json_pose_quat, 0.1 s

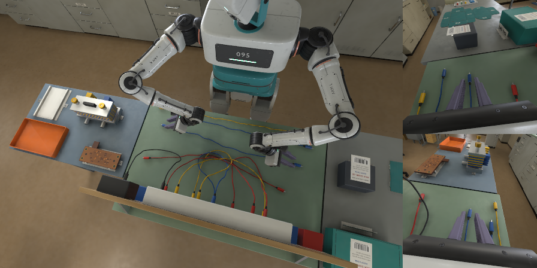R 320 -337 51, 0 -71 -70, -100 0 0, 28. L 381 300 50, 0 71 -71, 100 0 0, 28. Base. Camera 697 63 1096, -32 -19 -93, -25 96 -11
{"right": {"position": [0.320, -0.337, 0.051], "rotation": [0.272, 0.654, -0.652, 0.272], "gripper": 0.028}, "left": {"position": [0.381, 0.300, 0.050], "rotation": [0.272, -0.653, -0.653, -0.269], "gripper": 0.028}, "base": [0.000, 0.000, 0.000]}

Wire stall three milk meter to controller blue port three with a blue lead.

{"right": {"position": [0.320, -0.346, 0.044], "rotation": [0.275, 0.645, -0.660, 0.268]}, "left": {"position": [0.381, 0.311, 0.043], "rotation": [0.269, -0.662, -0.644, -0.273]}}
